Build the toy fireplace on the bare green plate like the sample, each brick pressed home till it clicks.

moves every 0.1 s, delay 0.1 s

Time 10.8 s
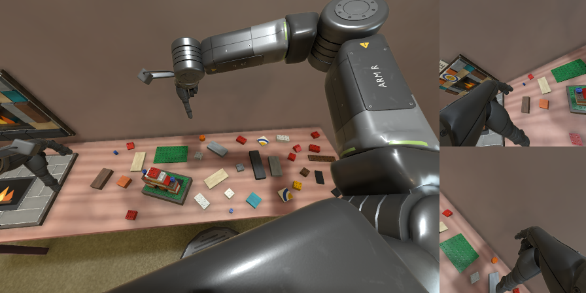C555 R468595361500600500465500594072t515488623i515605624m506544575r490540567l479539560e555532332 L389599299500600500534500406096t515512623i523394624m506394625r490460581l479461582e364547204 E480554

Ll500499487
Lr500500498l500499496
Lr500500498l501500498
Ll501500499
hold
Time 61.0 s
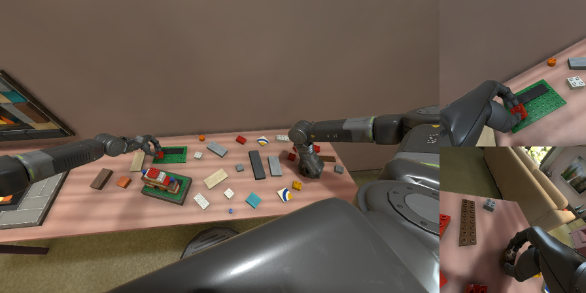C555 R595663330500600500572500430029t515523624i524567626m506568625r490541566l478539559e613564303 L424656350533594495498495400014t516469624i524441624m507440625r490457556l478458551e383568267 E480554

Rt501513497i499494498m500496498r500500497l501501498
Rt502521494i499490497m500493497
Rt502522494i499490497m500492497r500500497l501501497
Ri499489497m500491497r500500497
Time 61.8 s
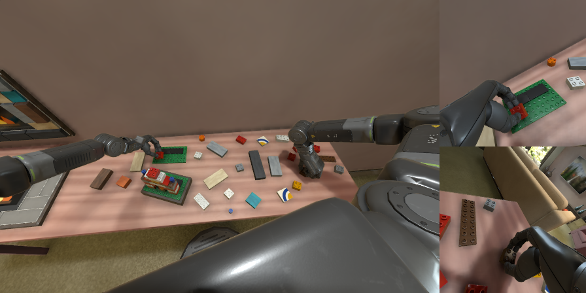C555 R596663330500600500572500430026t515525624i524566625m506567625r490541560l479540555e613564303 L424656350532594495498495400014t516469624i524441624m507440625r490457556l478458551e383568267 E480554

Rr500501497l500501498 L499499497
L499499498500501500500
hold
Rr499501499l500501499
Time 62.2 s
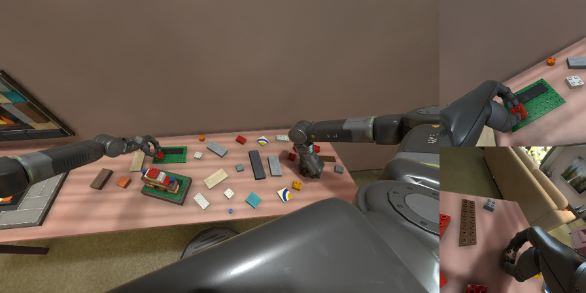C555 R596663330500600500572500430026t515525624i524566625m506567624r490541557l478541552e613564303 L424656350532594494497495400014t516469624i524441624m507440625r490457556l478458551e382568266 E480554

hold
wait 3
L501499500496499503500
L501499501492499507500e512485517
L501499503489498510500
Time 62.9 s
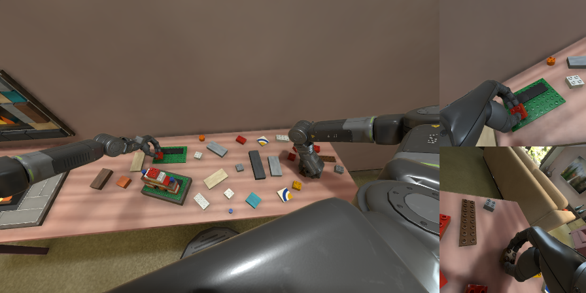C555 R596663330500600500572500430026t515525624i524566625m506567624r489542557l478542551e613564303 L424656350531595492498493400014t516469624i524441624m507440625r490457556l478458551e383568267 E480554

L501501504487498513500
L502503504486498513500
L501504503487498512500
L500504502489499510500
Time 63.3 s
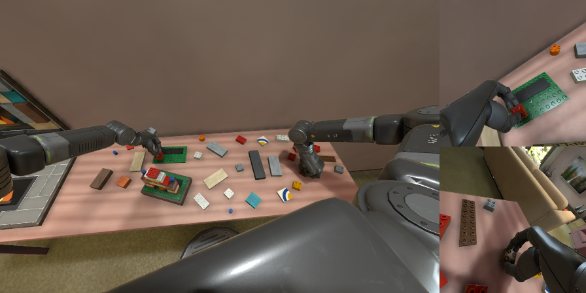C555 R595663330500600500572500430026t515525624i524566625m506567624r489542557l478542551e613564303 L424657351516596476503475403014t516469624i524441624m507440625r490457556l478458551e392563277 E480554

L500503501493499507500
L500502500
L500501499499500501500t501485495i499505498m499507497
Lt500495499i500502500m500502499
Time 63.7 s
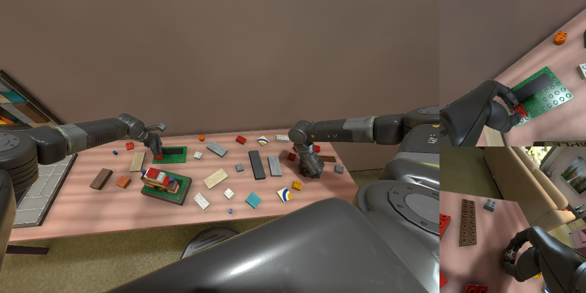C555 R595663330500600500572500430026t515525624i524566625m506567625r489542557l478542551e613564302 L424659351507593465508465407014t516469624i524441624m507440625r490457556l478458551e399563282 E480554

L500499499t500501500i500499500m500499500
Lt500501500i500499500m500498500
Lt500502500i500498500m500498500
Lt500503500i500497500m500497500
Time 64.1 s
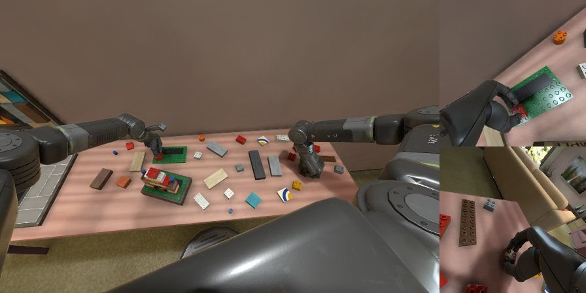C555 R595663330500600500572500430026t515525624i524566625m506567624r489542557l478542551e613564303 L424659351506593465507464407016t516470624i524439624m506439625r490457556l478458551e399564282 E480554

Lt500506500i500494500m500493500r500501501l500501501
Lt499512500i500488500m500488500r500501502l500500503
Lt499509500i500489501m500490500r500502506l500501504
Lr500501504l501502506
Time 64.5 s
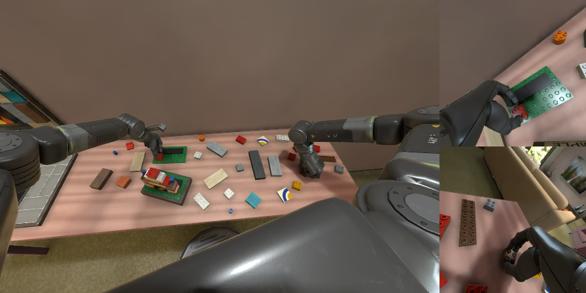C555 R595663330500600500572500430026t515525624i524566625m506567624r489542557l478542551e613564303 L424659351506593465507464407031t516477624i524432624m506431625r490458557l477459552e399564282 E480554

hold
Li500499500r500502503l501500502
Li500499500r500502503l501500502
Lr500501503
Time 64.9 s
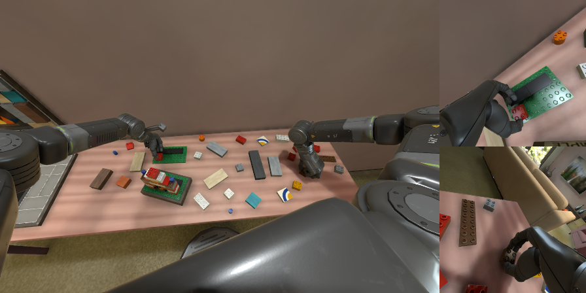C555 R595663330500600500572500430026t515525624i524566625m506567624r489542557l478542551e613564303 L424659351506593465507464407042t515482624i524425625m507425625r490460562l478460558e399564282 E480554

hold
Lr500499501
L499499499501500500500r500499501
L499497498503500501500r500499501
L499496496507501501500
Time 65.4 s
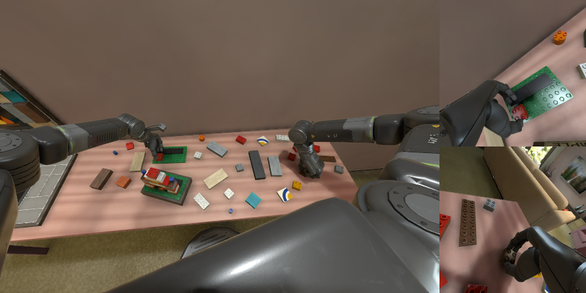C555 R595663330500600500572500430026t515525624i524566625m506567624r489542557l478542551e613564303 L424659351506593465507465407043t515482624i524425625m507425625r490460565l479460559e399564282 E480554

L500495493512502502500e482494488
L501494491517502503500e475500481
L502494491519502503500e476504480
L501495492518502502500e480507481
